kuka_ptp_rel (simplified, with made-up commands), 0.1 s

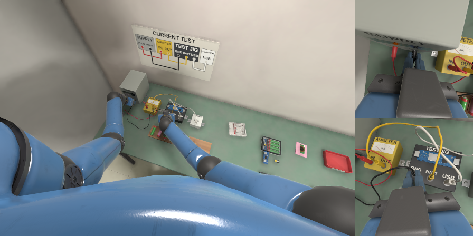R joints -43 21 53 -35 -40 51, 565 135 58, 69 15 -71, 21 -98 0, 11. L joints 22 24 55 20 -54 -42, 635 379 54, 50 -10 -86, -20 -98 -1, 11. Torso joints 817. Base. Camera 88 9 904, 47 5 -88, 12 -99 0

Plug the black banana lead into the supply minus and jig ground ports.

R: PTP_REL {A1 -0.07, A2 0.14, A3 -0.20, A4 -0.10, A5 -0.22, A6 0.26}
R: GRIP(0.0)
L: PTP_REL {A1 0.03, A2 -0.04, A3 0.13, A4 -0.01, A5 -0.10, A6 0.01}
L: GRIP(0.0)
